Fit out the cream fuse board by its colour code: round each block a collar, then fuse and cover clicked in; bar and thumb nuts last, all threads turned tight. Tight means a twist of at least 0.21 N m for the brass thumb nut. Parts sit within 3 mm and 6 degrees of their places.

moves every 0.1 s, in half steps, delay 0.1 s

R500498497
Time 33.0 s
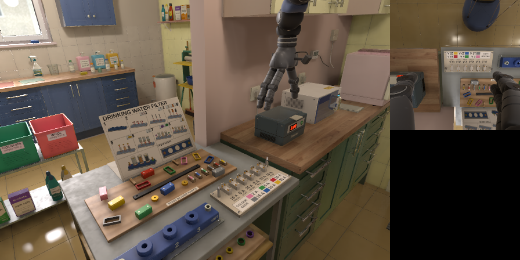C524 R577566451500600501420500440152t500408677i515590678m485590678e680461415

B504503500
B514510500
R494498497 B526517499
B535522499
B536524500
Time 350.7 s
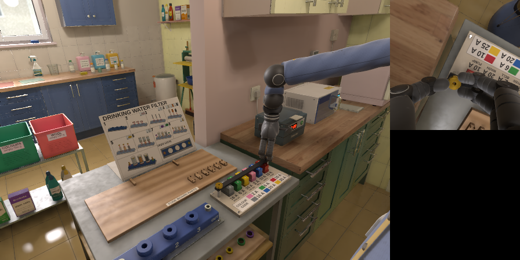C524 R579639473500600500445500416014t500478659i515514660m485516661e678525447

R499500501500594500500
R499500501500594500500e501508501
R499500501501594499500
R499500501501594499500
R499500501500594500500e503510500
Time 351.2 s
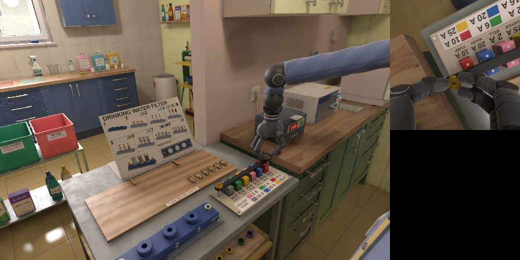C524 R579639473500600500401500489014t500478659i515514660m485515661e678526447

R500500500501594501500
R500500500501594499500
R500500500501594499500e504508501
R500500500500594500500
R501500499500594500500e503508500
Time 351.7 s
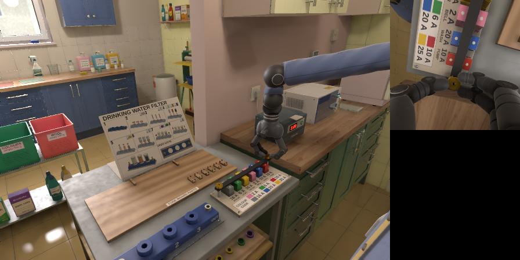C524 R578639474500600500428500570014t500478659i515514660m485515661e679528447

R501500499500594500500
R501500499501570499500t500511495m500488493
R500500497501532499500
R500500497
R500500497500500500500
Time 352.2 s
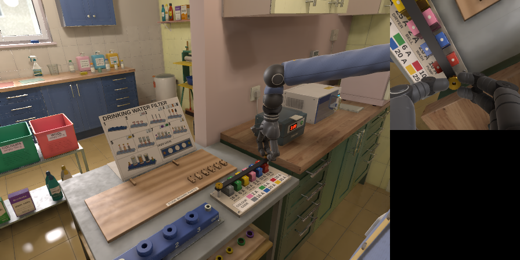C524 R579639474500600500487500599014t500478659i515514660m485515661e679530447

Rt500511496
Rt500505498i500495497m500494497
R501500496500498500500t500499500i500500501m500501500
R500500494500490500500t500498500i500502500m500502500
R501500493500480500500t500497500i500503500m500503500e501498499
R501500493500454500500t500496500i500504500m500504500
R501498496500424500500t500496500i500508500m500507500
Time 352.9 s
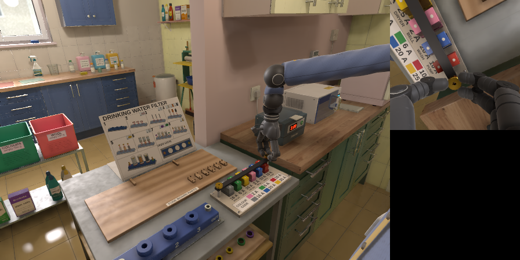C524 R579640474500600500481500598018t500476659i515516660m485517661e680530447

R500496497500408500500t500500499i500508500e501492499
R500496497500402500500t500503500
R500496497500402500500i500501499m500501499
R500498497500402500500e497498500
R500496500500404500500
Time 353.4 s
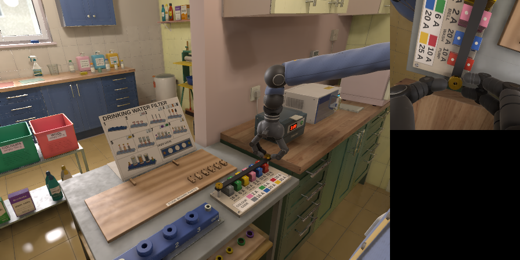C524 R579640473500600500415500553026t500475659i515524660m485523660e680528447

R500496500500404500500i500499500e497496500
R500496497500404500500
R500496497500402500500e497494500
R499496499500402500500
R499496499500402500500e497494500
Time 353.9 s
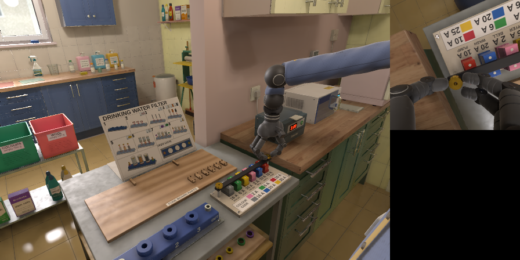C524 R579640474500600500406500465024t500476659i515523660m485523660e679526447

R500498497500404500500
R499496499500404500500e497494500
R499496499500402500500
R497496497500402500500e497492500
R499498496500404500500
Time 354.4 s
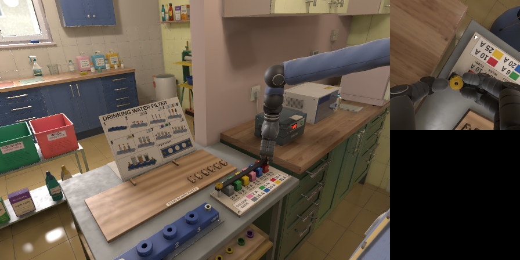C524 R579640474500600500470500404024t500476659i515523660m485523660e678524447

R499496496500404500500e497494500
R500498497500402500500
R500496497500402500500e499492499
R500496497500404500500
R499496496500402500500
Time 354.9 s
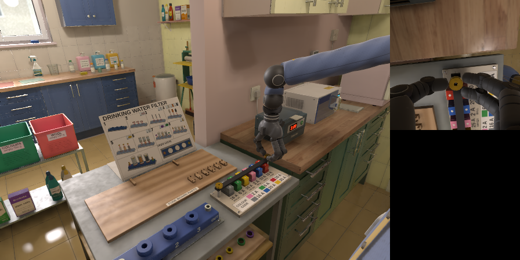C524 R579640474500600500557500418024t500476659i515523660m485523660e677521447

R499498496500402500500e497492500
R499498496500402500500
R499496496500402500500
R500496497500404500500e499494499
R500496497500404500500
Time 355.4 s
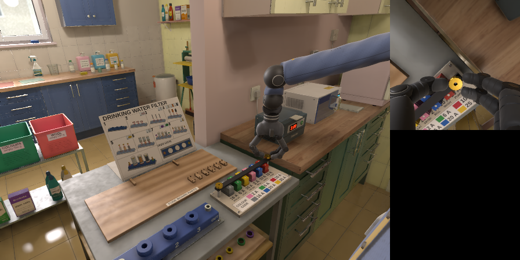C524 R578640474500600500600500496024t500476659i515523660m485523660e676519446

R500496497500402500500e496490499
R500496497500402500500
R500496497500404500500
R501498496500402500500e499492499
R501498496500422500500
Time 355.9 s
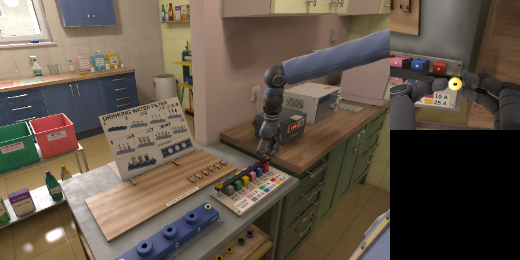C524 R579640473500600501564500576024t500476659i515523660m485523660e676516446

R500496497500460500500
hold
hold
R499496499i500497500m500497500
R500494500500502500500i500495500m500495500
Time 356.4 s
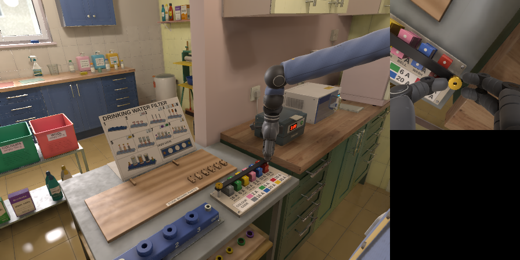C524 R579640473500600500533500594024t500476659i515523660m485523660e675515446

R500494500500506500500
R500496500500516500500i500495500m500495500
R501498499500536500500i500495500m500495500
R501498499500556500500i500495500e506508500
R500496497500576500500i500495500m500495500
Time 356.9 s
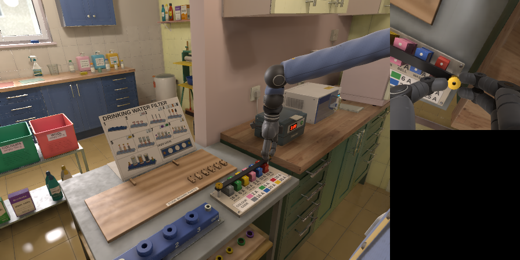C524 R579639474500600500551500586018t500475659i515515660m485516660e676516446

R499496496501588499500i500495500m500495500
R500498497501592499500t500502500i500500499m500499500e503514503
R499498496501594501500t500507497i500497498m500496497
R499498496501594501500t500511495i500495496m500494495e506512500
R499500496500594500500t500512494i500492495m500490494
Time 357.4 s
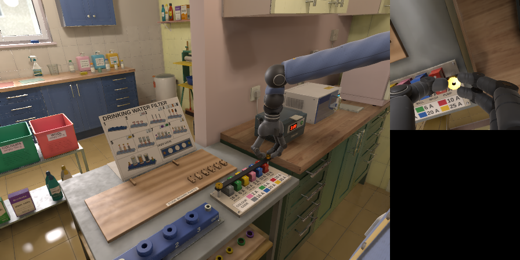C524 R579639474500600500598500520015t500477659i515514660m485515661e677518446

R499498496500594500500
R497498497500594500500t500512494i500490495m500488494e504510501
R497498497500594500500
R497498497501594499500t500512495
R497500497501594499500e503514503
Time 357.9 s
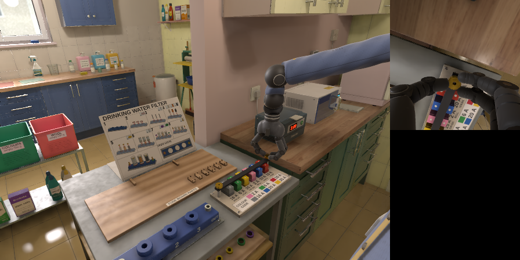C524 R579639473500600500578500437015t500477659i515514660m485516661e678520446

R497500497501594501500
R499500499501596501500e503508500
R499500499500596500500
R497500500500594500500
R497500500500594500500
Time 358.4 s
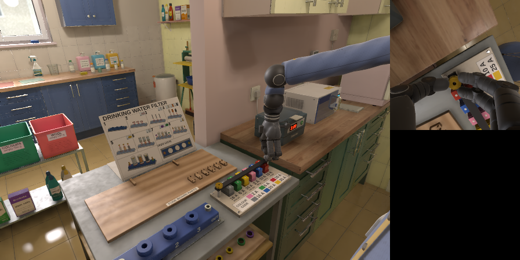C524 R579639473500600500501500400015t500478659i515515660m485516661e678522446

R497500500500594500500e501510501
R497500500501594499500
R497500500501594499500e500510503
R497500500501594501500
R497500500501594501500e503510500
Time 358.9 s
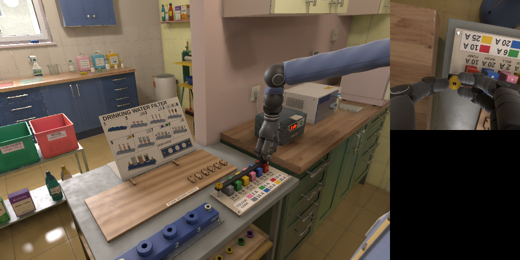C524 R579639473500600500423500436015t500478659i515515660m485516661e678525447

R499500501501594499500
R499500501501594499500
R499500501500594500500e501512501
R499500501500594500500
R500500500500594500500e503508500
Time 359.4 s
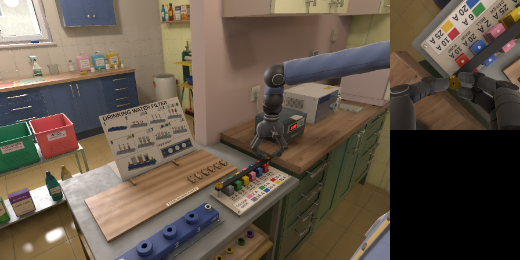C524 R579639473500600500402500518015t500478659i515514660m485516661e679527447

R500500500501596501500
R500500500503596500500e503508500
R500500500501594499500
R500500500500594500500
R501500499500592500500e510510498
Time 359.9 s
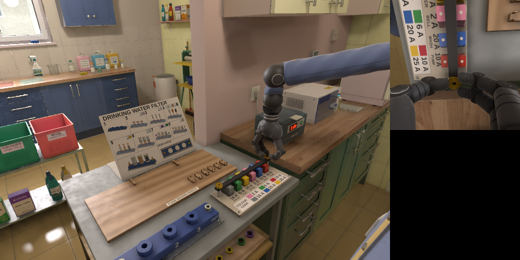C524 R579639474500600500452500588015t500477659i515514660m485515661e679529447

R501500499500562500500
R501500499500524500500i500490495m500487492
hold
hold
R500500497t500507497i500494497m500492496
R501500496500496500500t500501499i500499499m500499499
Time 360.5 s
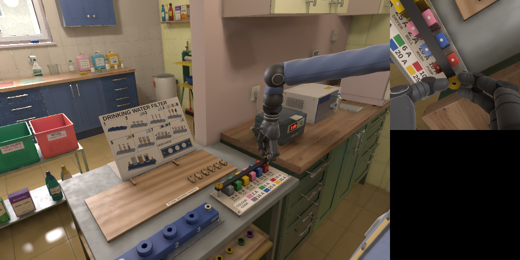C524 R579639474500600500488500599015t500477659i515514660m485515661e679530447

R500500494500486500500t500499500i500501500m500501500
R501500493500472500500t500497500i500503500m500503500
R501500493500442500500t500496500i500504500m500504500e501496499
R501500496500416500500t500495500i500508500m500507500
R500496497500404500500t500499500i500507500
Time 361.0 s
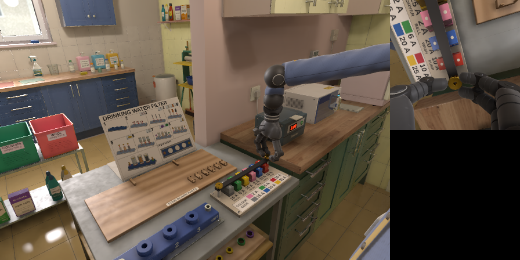C524 R579640473500600500457500590021t500474659i515518660m485518661e680529447

R500496497500402500500t500502500i500505500e504496499
R500496497500402500500t500503500i500501500
R500496497500404500500
R501498499500404500500e501494499
R500498500500402500500t500501500m500500499
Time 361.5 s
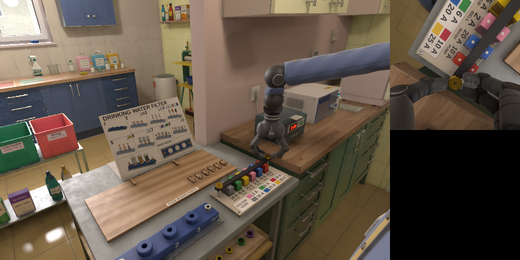C524 R579640473500600500402500522025t500475659i515523660m485523661e679528447

R499496499500402500500
R499496499500404500500e497494500
R499496499500404500500
R499496499500402500500
R500498497500402500500e497496500
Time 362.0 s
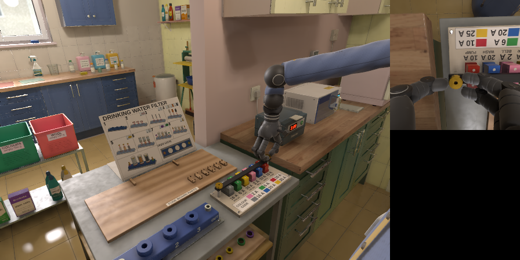C524 R579640474500600500423500436024t500476659i515523660m485523660e679525447

R500498497500404500500
R497496497500404500500e497492500
R497496497500402500500
R497496497500402500500e497492500
R500498497500404500500
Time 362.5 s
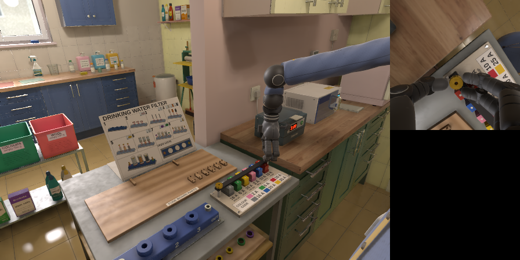C524 R579640474500600500504500400024t500476659i515523660m485523660e678523447

R500496497500404500500e501494499
R500496497500402500500
R499496496500402500500e501492499
R499498496500404500500
R499496496500404500500e499492499
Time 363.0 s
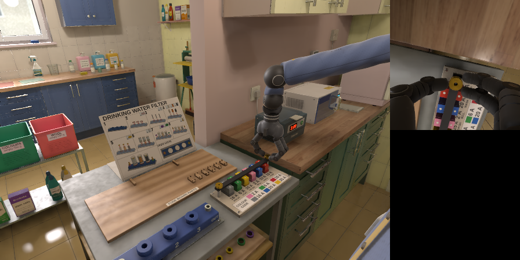C524 R579640474500600500581500442024t500476659i515523660m485523660e677521446

R500496497500404500500
R500496497500404500500e499492499
R500496497500402500500
R499496496500402500500
R500498494500402500500e499492499
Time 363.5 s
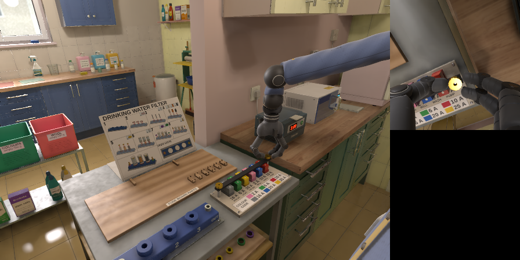C524 R579640474500600500596500529024t500476659i515523660m485523660e676518446

R500496497500404500500
R500494497500412500500
R501498496500448500500
R500498497500482500500
hold
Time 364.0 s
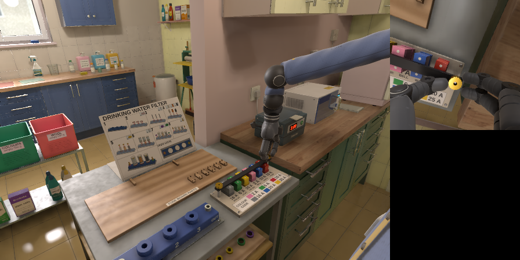C524 R579640473500600500556500583024t500476659i515523660m485523660e676516446

hold
R501496499500502500500t500505500i500495500m500495500
hold
R501498499500508500500t500500499i500495500m500495500
R501498501500516500500t500499499i500495500m500495500e500498500
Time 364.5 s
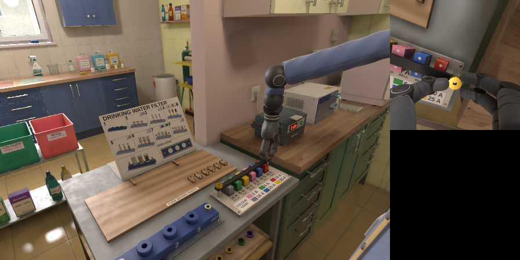C524 R579640473500600500556500583018t500478660i515519660m485519660e676516446

R501498501500536500500i500495500m500495500
R501496499501556499500i500495500m500495500
R500498497501578499500i500495500m500495500
R500498497500592500500t500506498i500497498m500497498e504514501
R499498496501596501500t500515493i500490494m500491495
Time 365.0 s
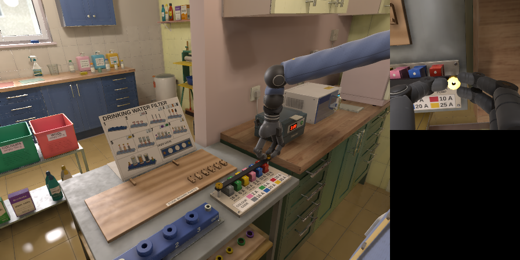C524 R579640474500600500589500546016t500475659i515514661m485514661e676517446

R497498497501598501500t500523487i500484489m500484490e501512501
R497498497500598500500t500525485i500481488m500481488
R499498499500598500500t500525484i500479487m500479487
R499498499500598500500e504514501
R499498499500598500500
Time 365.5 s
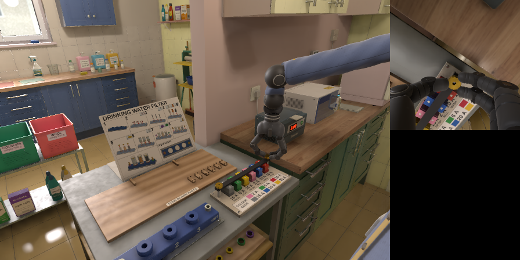C524 R579640473500600500590500457015t500477659i515515661m485515661e678520446

R499498499501598499500
R499498499503598500500e501510501
R499498499501598501500
R499498499500598500500
R497498500500598500500e497510503
